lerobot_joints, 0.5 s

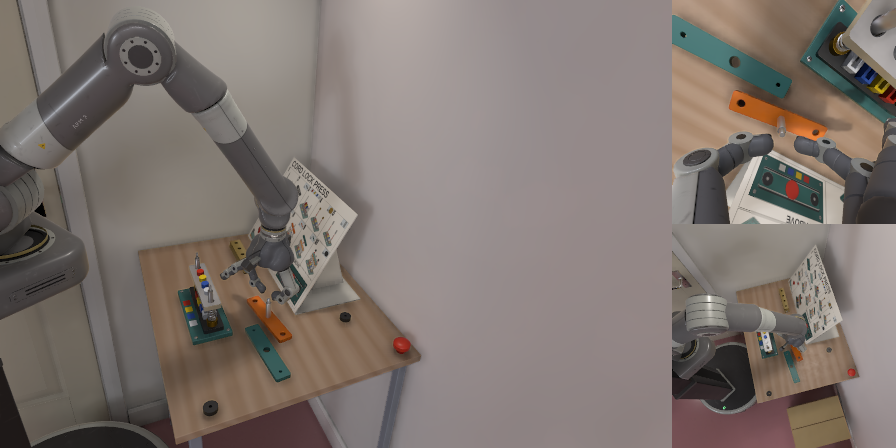R joints 51 40 17 109 -25 40 -126, 467 -299 860, 0 6 -100, 0 100 6, 24, tips 0 -25 158, 30 124 157, 0 22 160, -30 124 157. Torso joints 789. Base. Camera -228 -884 1543, 77 45 -46, 54 -84 9
{"j1.pos": 51.4, "j2.pos": 40.3, "j3.pos": 16.8, "j4.pos": 109.3, "j5.pos": -25.2, "j6.pos": 40.2, "j7.pos": -126.0, "grip.pos": 16, "thumb_x.pos": 0.0, "thumb_y.pos": -24.8, "thumb_z.pos": 157.6, "index_x.pos": 30.3, "index_y.pos": 124.4, "index_z.pos": 157.0, "middle_x.pos": 0.0, "middle_y.pos": 22.3, "middle_z.pos": 160.0, "ring_x.pos": -30.3, "ring_y.pos": 124.5, "ring_z.pos": 156.9, "t1.pos": 788.7, "forward.pos": 0.0, "left.pos": 0.0, "turn_left.pos": 0.0}

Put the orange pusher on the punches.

{"j1.pos": 50.9, "j2.pos": 42.0, "j3.pos": 16.2, "j4.pos": 109.2, "j5.pos": -25.4, "j6.pos": 38.1, "j7.pos": -125.1, "grip.pos": 16, "thumb_x.pos": 0.0, "thumb_y.pos": -25.5, "thumb_z.pos": 157.6, "index_x.pos": 30.3, "index_y.pos": 125.4, "index_z.pos": 156.9, "middle_x.pos": 0.0, "middle_y.pos": 22.6, "middle_z.pos": 160.2, "ring_x.pos": -30.3, "ring_y.pos": 124.5, "ring_z.pos": 156.8, "t1.pos": 788.6, "forward.pos": 0.0, "left.pos": 0.0, "turn_left.pos": 0.0}
